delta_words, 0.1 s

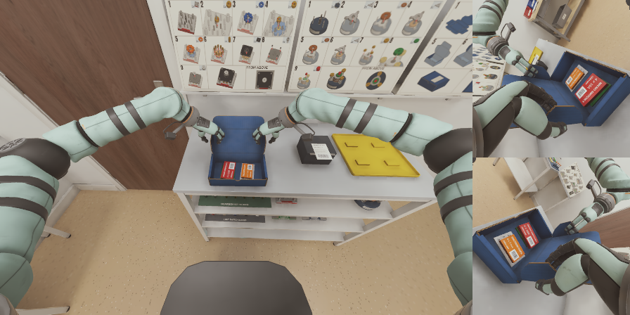R 105 405 422, 0 97 26, -100 0 0, 30, tips 13 18 105, 18 60 105, 3 61 105. L -89 404 426, 1 96 26, -100 0 3, 30, tips 13 -18 104, 18 -61 105, 4 -61 105. Base. Head 0 45. Camera 548, 0 76 65, 100 0 0

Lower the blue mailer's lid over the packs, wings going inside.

R right 0 close 2t500502500m500499500 L left 1 close 1t500500500i500501500m500501500 B500500500
